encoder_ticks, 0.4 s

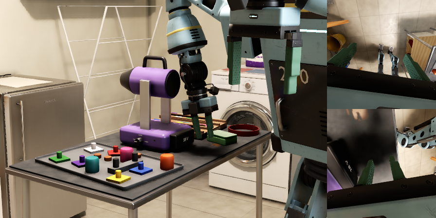R joints -1 126 -71 141 15 -6 67, 54 -438 64, -9 19 -98, -32 93 21, 36. L joints 109 33 -68 83 -90 114 -130, 526 215 360, 0 0 -100, 0 -100 0, 110. Torso joints 484. Base. Camera 1165 781 483, -60 -78 -20, -79 61 0
2032,3478,1240,3657,2215,1980,2815,36,3291,2425,1279,2991,1023,3350,573,110,484,0,0,2048

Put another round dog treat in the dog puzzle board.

1853,3566,1559,3625,2366,2006,2892,36,3290,2426,1279,2991,1024,3350,573,110,484,0,0,2048
